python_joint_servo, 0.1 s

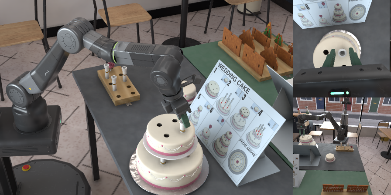R joints 31 49 32 15 86 -49, 667 -366 1025, 32 11 -94, 32 -95 0, 38. Torso joints 343. Base. Camera 465 -1424 1913, 6 80 -60, 100 -7 0
arm.servo_j([0.534, 0.851, 0.559, 0.261, 1.502, -0.848])
arm.gripper.move(0.038)
torso.move(0.343)
base.move(0.000, 0.000, 0.000)

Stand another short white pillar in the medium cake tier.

arm.servo_j([0.521, 0.813, 0.565, 0.256, 1.529, -0.829])
arm.gripper.move(0.042)
